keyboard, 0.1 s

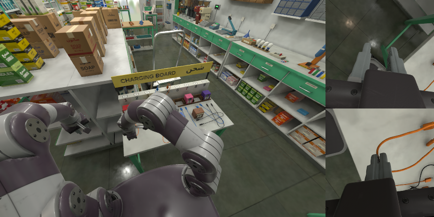R -189 648 343, -6 98 19, -30 -20 93, 2. L -456 542 326, -25 95 20, 64 1 77, 31. Base. Camera 775, 0 74 67, 100 0 0

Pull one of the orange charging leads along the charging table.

R> d4 f18 s15 k2 l1 x2
